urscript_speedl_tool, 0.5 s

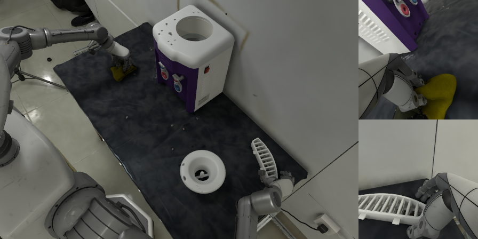R 390 1059 381, -6 82 57, 99 0 11, 67, tips 12 9 134, 25 92 135, 6 92 135, -11 93 131. L -271 1061 955, 0 100 0, -98 0 18, 9, tips 15 -29 135, 26 -53 136, 9 -55 137, -11 -53 133. Base. Camera 1088, 1 85 52, 100 -1 0

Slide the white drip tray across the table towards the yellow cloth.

speedl(in_tool([0.000, 0.000, 0.000, 0.00, 0.00, 0.00]), a=5) # right
rq_move(146) # right
set_thumb([0.004, 0.024, 0.000]) # right
set_index([0.000, -0.026, 0.000]) # right
set_middle([0.000, -0.027, 0.000]) # right
set_ring([0.000, -0.024, 0.000]) # right
speedl(in_tool([0.001, 0.000, -0.074, 0.00, 0.00, 0.00]), a=5) # left
rq_move(255) # left
set_thumb([0.000, 0.000, 0.000]) # left
set_index([0.000, 0.000, 0.000]) # left
set_middle([0.000, 0.000, 0.000]) # left
set_ring([0.000, 0.000, 0.000]) # left
set_base([0.000, 0.000, 0.000])
